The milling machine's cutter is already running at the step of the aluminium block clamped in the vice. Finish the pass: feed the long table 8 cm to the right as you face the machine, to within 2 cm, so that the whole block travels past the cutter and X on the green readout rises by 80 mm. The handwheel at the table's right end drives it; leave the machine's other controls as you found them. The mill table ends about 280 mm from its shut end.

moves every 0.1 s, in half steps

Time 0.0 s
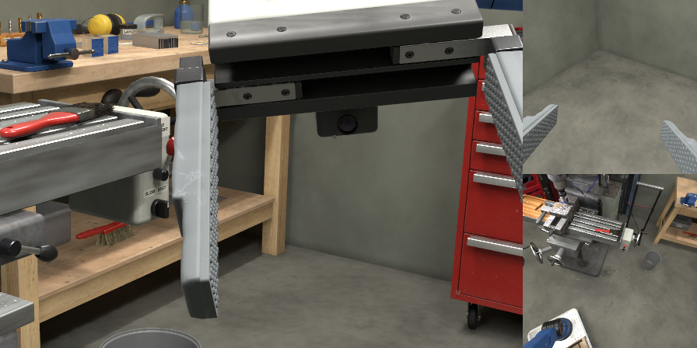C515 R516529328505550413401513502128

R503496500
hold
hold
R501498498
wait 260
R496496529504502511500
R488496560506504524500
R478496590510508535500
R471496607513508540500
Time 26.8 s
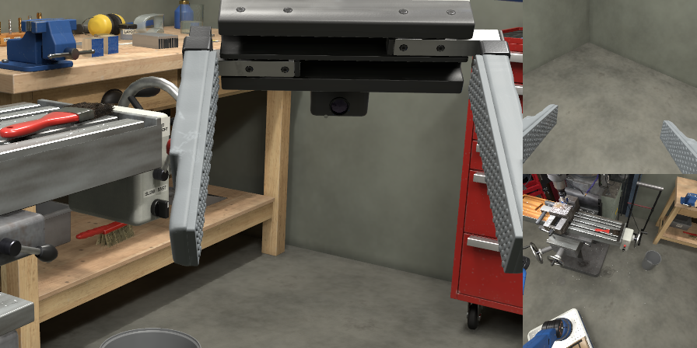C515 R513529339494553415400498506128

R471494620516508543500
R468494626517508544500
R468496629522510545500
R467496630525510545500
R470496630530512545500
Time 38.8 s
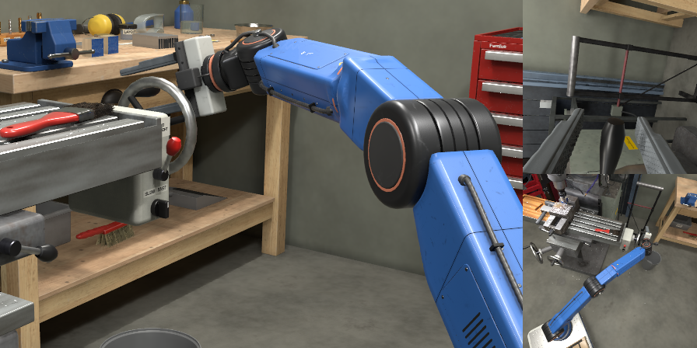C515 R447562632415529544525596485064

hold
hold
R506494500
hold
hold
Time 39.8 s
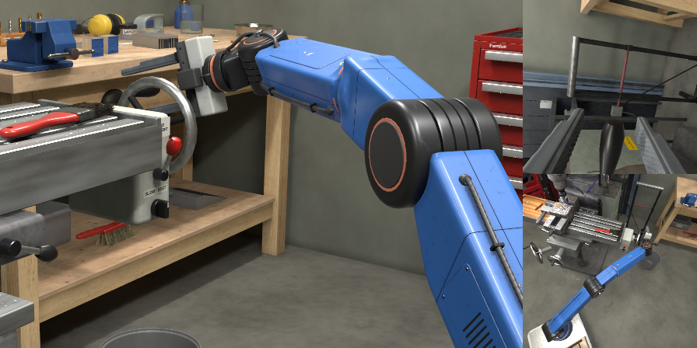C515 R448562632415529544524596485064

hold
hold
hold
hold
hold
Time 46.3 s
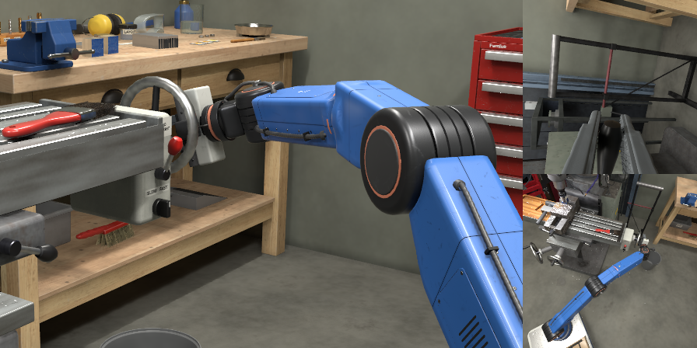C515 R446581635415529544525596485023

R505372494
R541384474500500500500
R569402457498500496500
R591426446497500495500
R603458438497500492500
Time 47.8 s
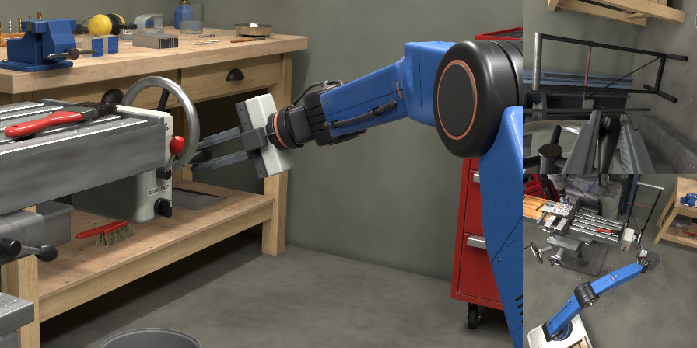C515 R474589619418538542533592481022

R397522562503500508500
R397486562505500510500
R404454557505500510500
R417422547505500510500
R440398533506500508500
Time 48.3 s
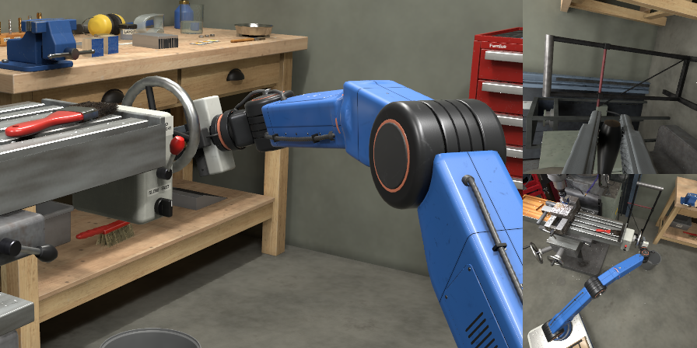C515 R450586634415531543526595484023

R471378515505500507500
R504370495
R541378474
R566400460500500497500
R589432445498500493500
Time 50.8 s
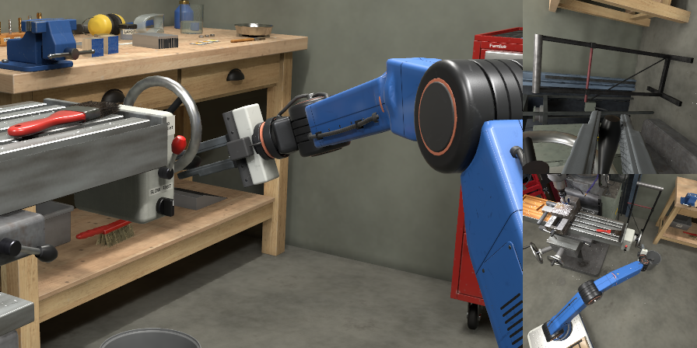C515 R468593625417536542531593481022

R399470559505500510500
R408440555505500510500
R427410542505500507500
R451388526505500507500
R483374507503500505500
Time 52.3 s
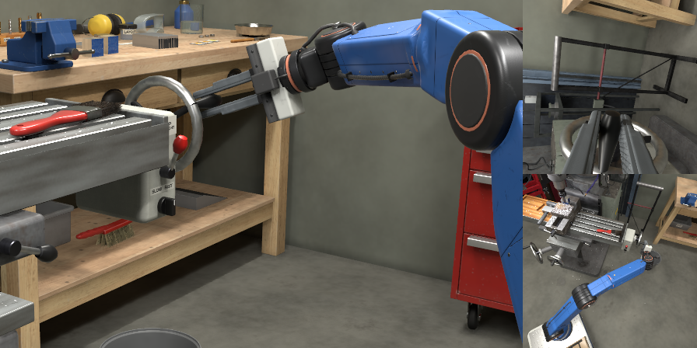C515 R481566616418539541533592480022

R511614499
R473612522
R442600540497502500500
R417574553500500503500
R404544560503500505500
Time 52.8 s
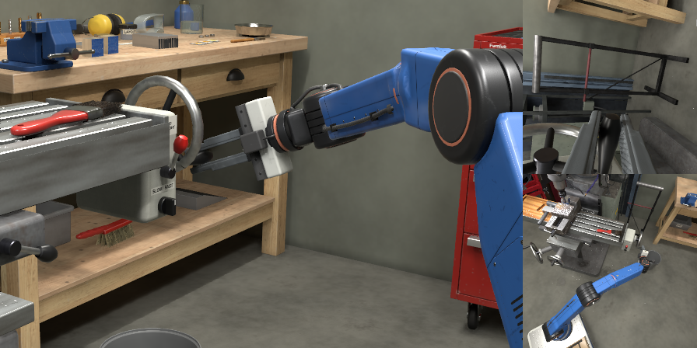C515 R474590622417538542532593480023

R398506563506500508500
R401474560505500510500
R409440554505500510500
R424412545505500510500
R452388528506500508500
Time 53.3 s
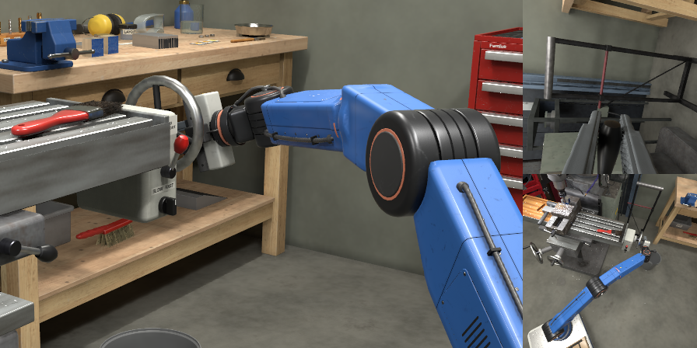C515 R450585637415530543526595484023

R482372508505500507500
R520372486
R551384468
R577412453498502496500
R596436443498502493500
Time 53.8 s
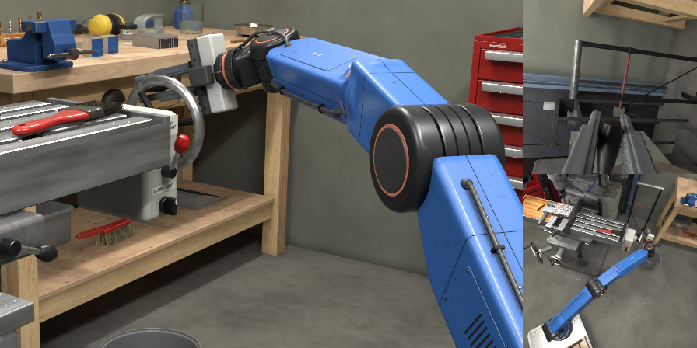C515 R454559634414528543524596485023

R607466437497500492500
R610494436495500490500
R602528440494500489500
R595552445494500489500
R572580459495500490500
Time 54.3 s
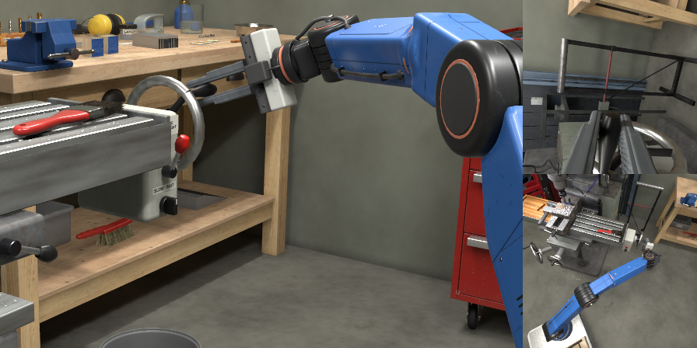C515 R479561619417536542531593481023

R545596478497500492500
R523578491497500495500
R510544498
hold
hold
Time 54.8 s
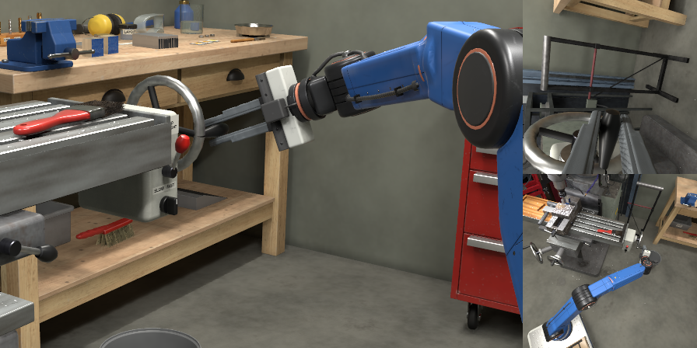C515 R484575616418539541534592480023

R506502500
R504506501
R489540509
R470580522
R441598541499500502500
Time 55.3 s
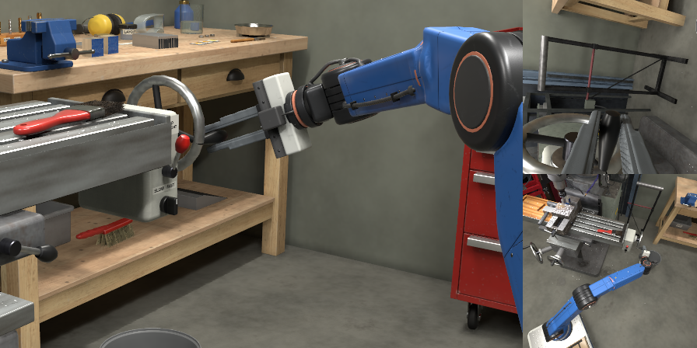C515 R482581618418539542534592481023

R417580553500500506500
R404542560505500507500
R401506560505500510500
R402470558506500511500
R408440555506500511500
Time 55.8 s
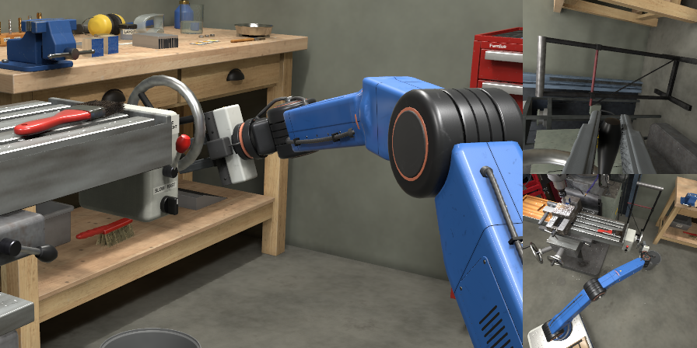C515 R459592633416533542528594483023

R427408542506500508500
R452386528506500508500
R486372507
R519372487
R551390468500502500500
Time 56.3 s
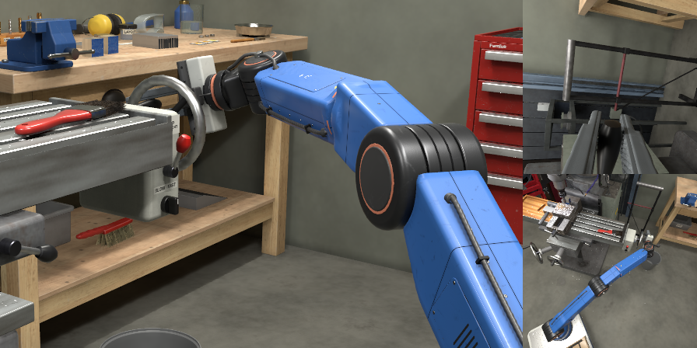C515 R448568639414527543523596486023

R577408453500502497500
R596438443497500495500
R605468440495500490500
R609500438494500489500
R606524438494500489500
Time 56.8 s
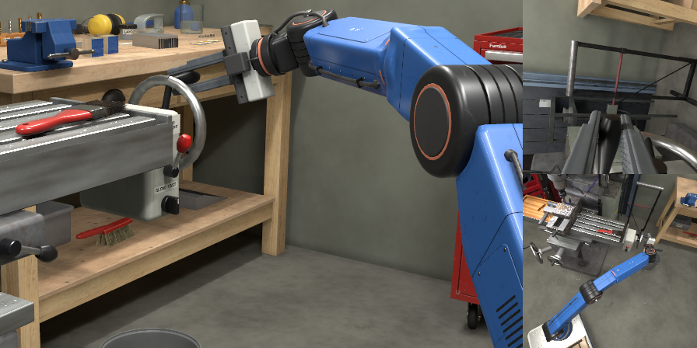C515 R470556626416532543528595483023

R595556447494500489500
R578580459495502490500
R545602478495502493500
R513614498
R477614520
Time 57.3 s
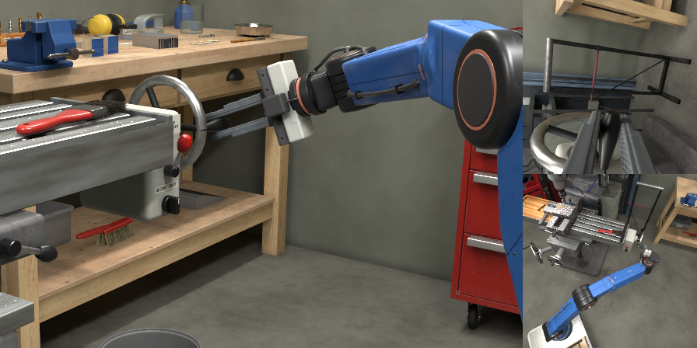C515 R484576618418538542533592480023

R446604538498500499500
R420576550500500503500
R404548560503500505500
R397510562505498507500
R397476562506500508500
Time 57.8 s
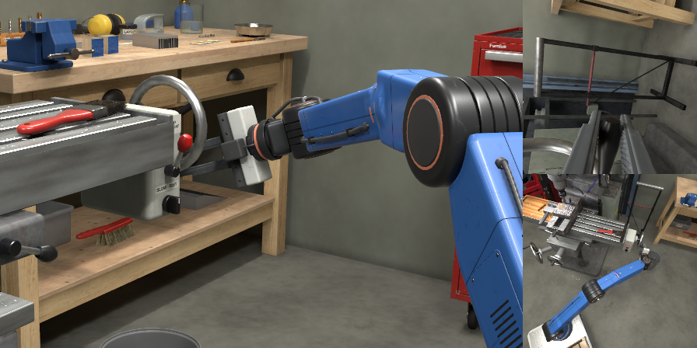C515 R465593631416535542530594482023

R409440554506500511500
R425412544506500511500
R451386529506500508500
R481372510505500507500
R519374487
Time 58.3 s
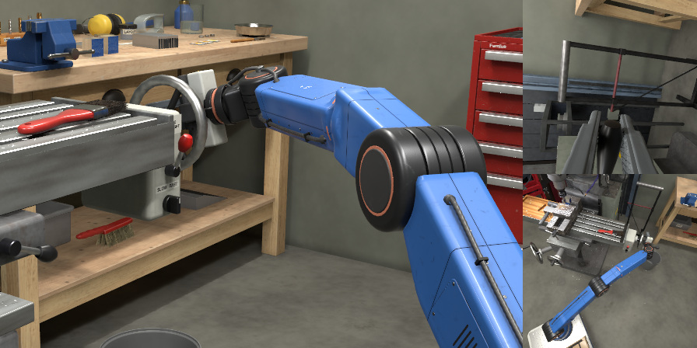C515 R448573641414526543522597486023

R550388469500500497500
R576412455497500495500
R595436445497502495500
R606466438497502492500
R607494437495500488500
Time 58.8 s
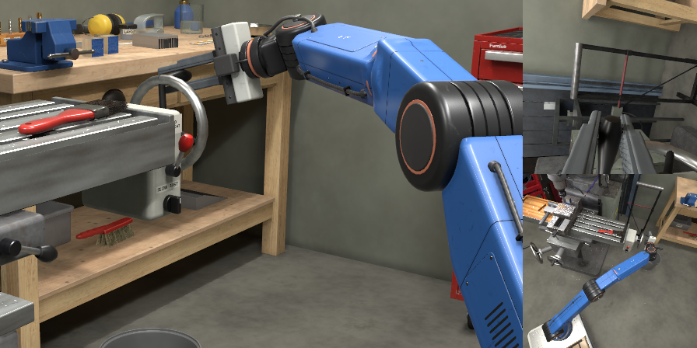C515 R465555630415530543525595484023

R605524440494500489500
R598550444494500489500
R579578457495500490500
R552600473497500492500
R515612497
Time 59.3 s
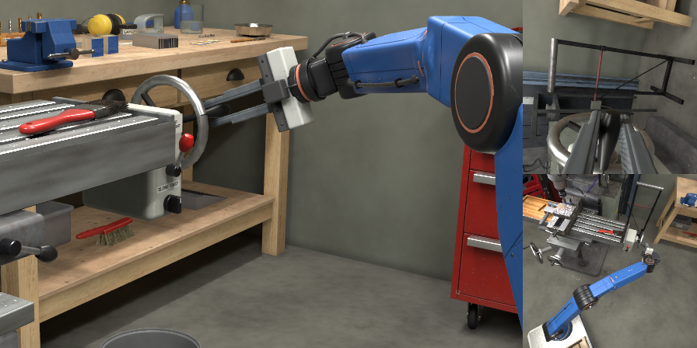C515 R485570619417538542533592481023

R479616519
R446602538499500502500
R422580551500500503500
R409542556503502505500
R405510558505502510500
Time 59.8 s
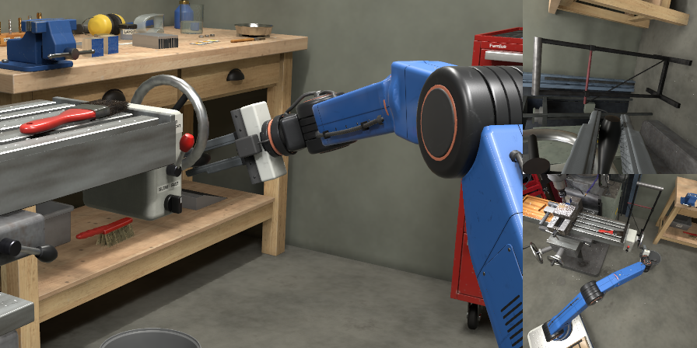C515 R471592628417536542531593481023

R433490538
R473486513
R498488499
hold
hold
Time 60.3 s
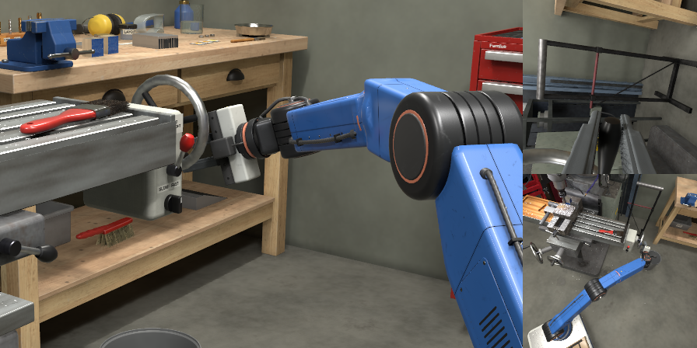C515 R463593634416533543528594482023

hold
R463468521503500505500
R429444542506500508500
R422410544508498509500
R448388529506500508500
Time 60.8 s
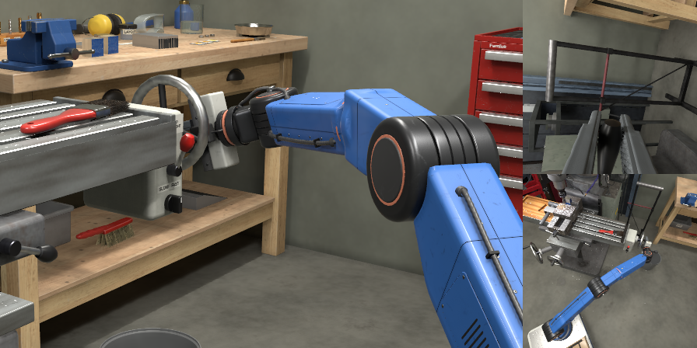C515 R451585640415529543525596485023

R484374510
R518372489
R550388469
R575412456500500497500
R592442445495500493500
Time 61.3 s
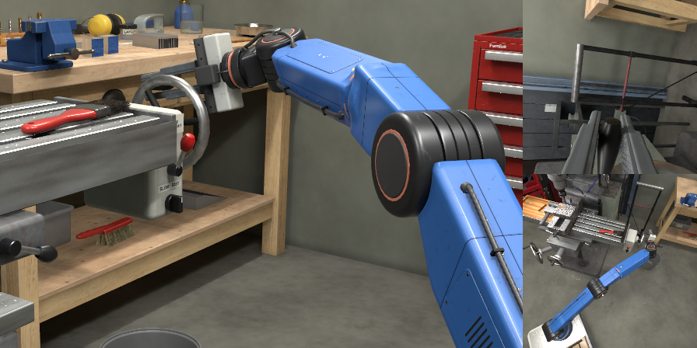C515 R456558637414527544523596486023

R603468438495500490500
R607496437495500490500
R607522437494500489500
R594552446494500489500
R579578457494502489500
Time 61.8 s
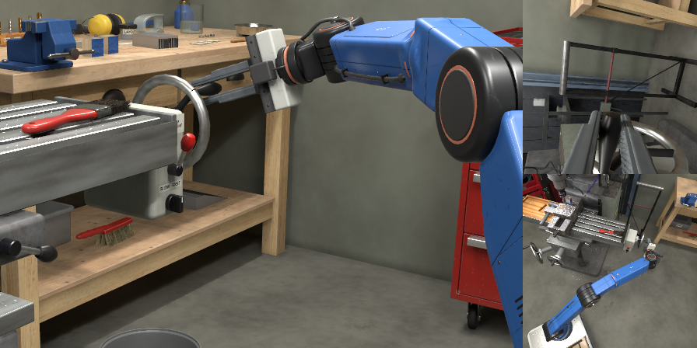C515 R480561623416535542530594482023

R546600477495502490500
R517616496
R477616520
R445608540498500499500
R419580551500500503500
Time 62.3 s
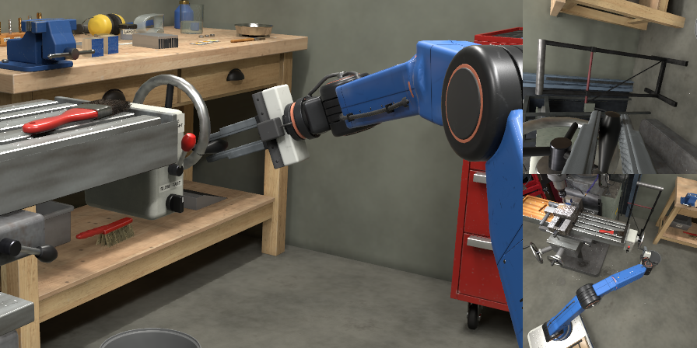C515 R481586623418538542533593481023

R407546559502500507500
R400510561503500508500
R398476560508500509500
R408442555508500509500
R421412546506500511500
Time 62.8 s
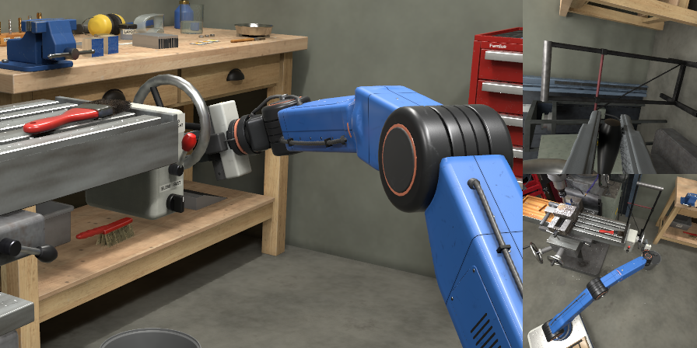C515 R456589639415531543526595484023

R450388528505500510500
R480372511505500507500
R516374490
R545388473500500500500
R572410456498500496500
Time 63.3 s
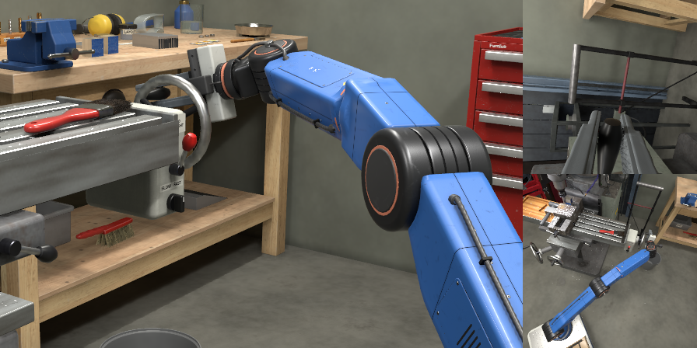C515 R453563641414526544522597486022

R592434445498500493500
R603464438497500492500
R606492438494500489500
R606520438494500489500
R599546443494502489500
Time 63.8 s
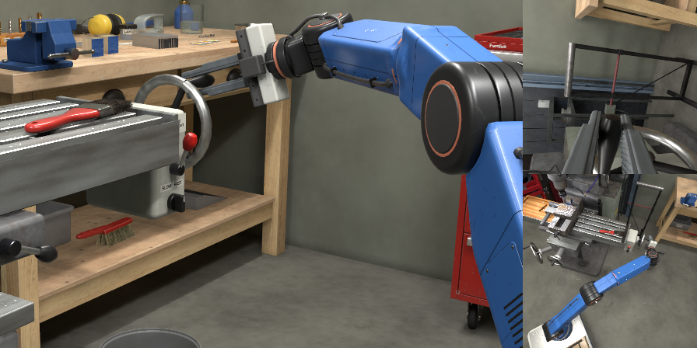C515 R476558627415533542528594483023

R579576457494502489500
R553598472495500490500
R517612496
R480618517
R447602537499500502500
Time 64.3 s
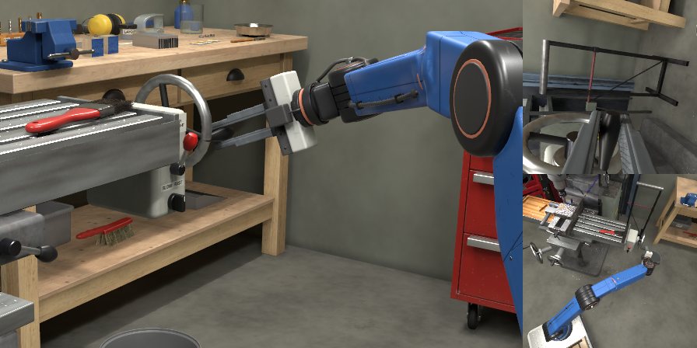C515 R485581622417538542533592481023

R423580550502500504500
R407548559505500507500
R398514563506500508500
R398478563505500510500
R405446558505500510500
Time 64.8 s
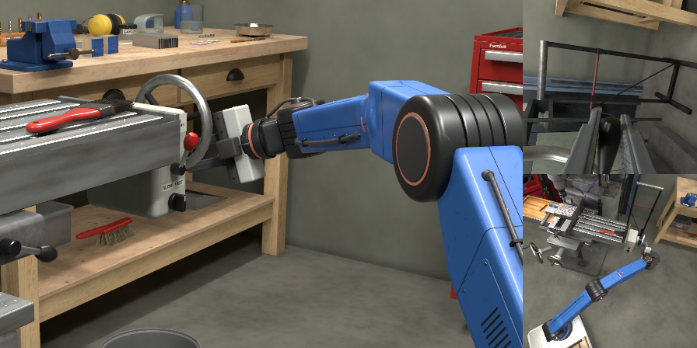C515 R462592637415532543527595483022

R424414545506500511500
R447390531508500509500
R481376510
R508380494
R516422490
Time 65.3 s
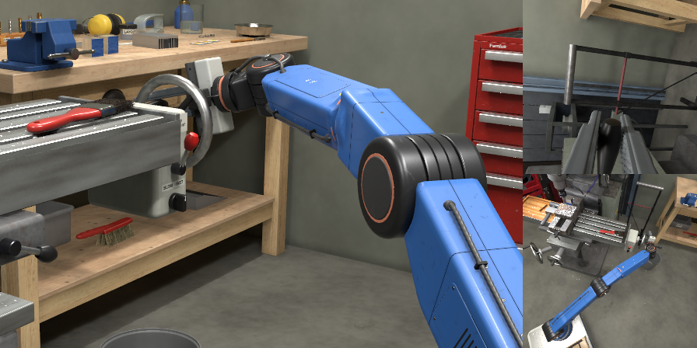C515 R451568644414526544522597487023

hold
hold
R497504500
hold
R497504500499500502500
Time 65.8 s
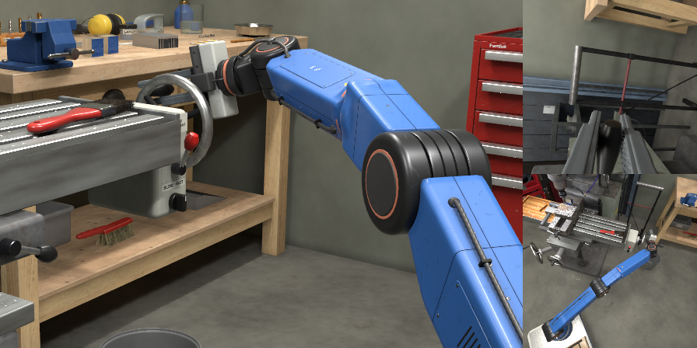C515 R452564643414526544522597487022

R509488492
R539458476498500499500
R572438456497500495500
R602438440497500495500
R613468433497500492500
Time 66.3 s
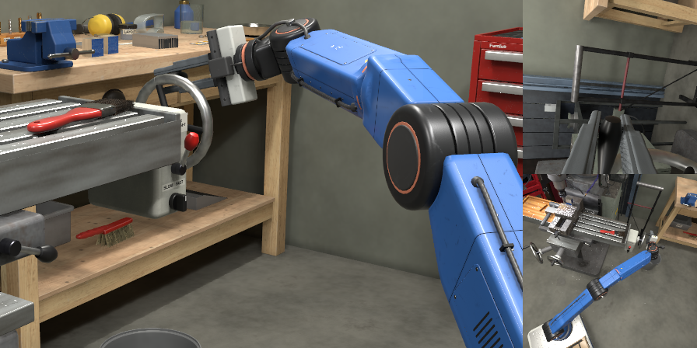C515 R463556636414528543524596485023

R610502436495500490500
R603530441494502489500
R595560447494502489500
R571586461495500490500
R540608481495500493500
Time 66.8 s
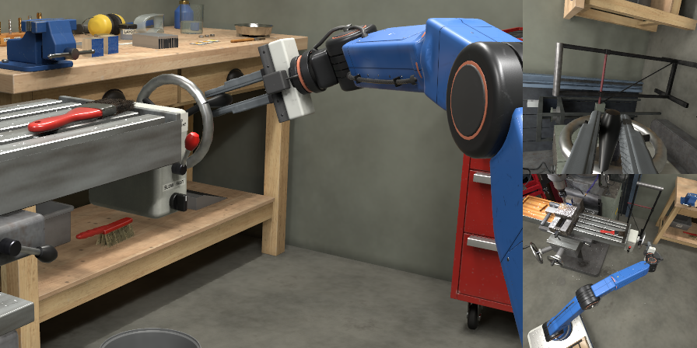C515 R486566623417537542531593481022

R506616502
R469614524
R439598540500500500500
R416568552503500505500
R405534558503500508500
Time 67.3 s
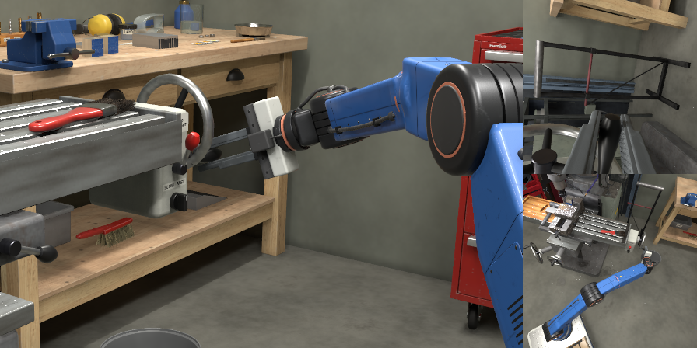C515 R477591629417536542531593481023

R398502563505500510500
R401466560506500508500
R412434553508500509500
R431404541506500511500
R458382524505500510500
